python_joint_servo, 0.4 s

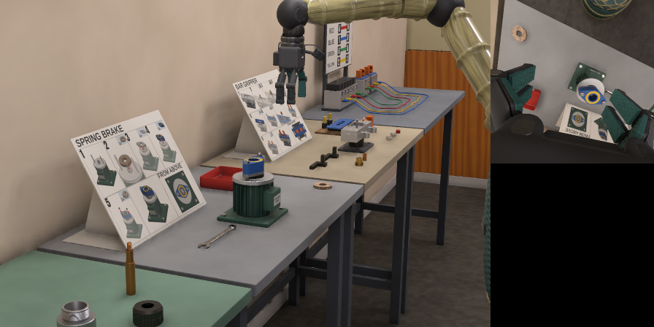R joints 152 36 42 96 -45 -86 43, 701 -241 309, 1 0 -100, 11 99 0, 112. Torso joints 490. Camera 414 1890 680, 18 -95 -25, -98 -19 0
arm.servo_j([2.650, 0.629, 0.736, 1.668, -0.782, -1.494, 0.751])
arm.gripper.move(0.112)
torso.move(0.490)

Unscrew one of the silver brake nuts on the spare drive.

arm.servo_j([2.605, 0.469, 0.604, 1.585, -0.669, -1.351, 1.373])
